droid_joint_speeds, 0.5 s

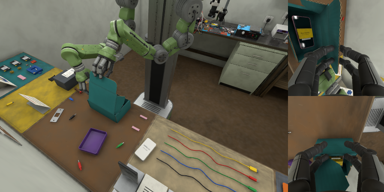R joints 6 9 41 62 143 146 -55, 556 -163 82, 2 35 -94, -100 3 -1, 40, tips 19 -28 147, 18 28 146, -18 28 146, -18 -27 146. L joints -40 -3 53 85 115 116 -13, 559 -57 248, 73 -2 -69, 69 -3 73, 8, tips 19 13 146, 18 -11 147, -18 -11 147, -18 12 147. Torso joints 746. Base. Camera 935 411 712, -59 -32 -74, -50 87 2

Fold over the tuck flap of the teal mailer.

[0.00, 0.00, 0.00, 0.00, 0.00, 0.00, 0.00, 0.68, 0.000, 0.000, 0.000, 0.000, 0.000, 0.000, 0.000, 0.000, 0.000, 0.000, 0.000, 0.003, -0.14, -0.27, -0.15, 0.34, -0.03, -0.36, 0.33, 1.00, 0.000, -0.010, -0.003, 0.000, 0.015, -0.006, 0.000, 0.015, -0.006, 0.000, -0.016, -0.007, -0.001, 0.000, 0.000, 0.000]
